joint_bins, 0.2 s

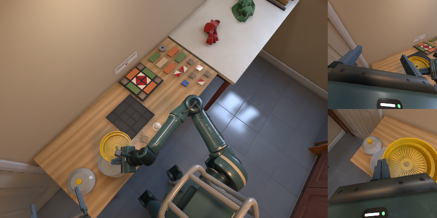R joints 97 14 -88 116 -119 63 57, 397 131 220, 43 56 -71, 81 -58 3, 1. L joints 11 84 48 137 -97 74 15, 374 319 468, 96 -17 -24, -25 -89 -38, 110. Torso joints 410. Base. Camera 235 83 1144, 22 -31 -93, -65 -76 9

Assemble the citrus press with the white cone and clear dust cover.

133 105 125 122 121 136 144 0 128 128 128 128 128 128 128 255 128 128 128 128
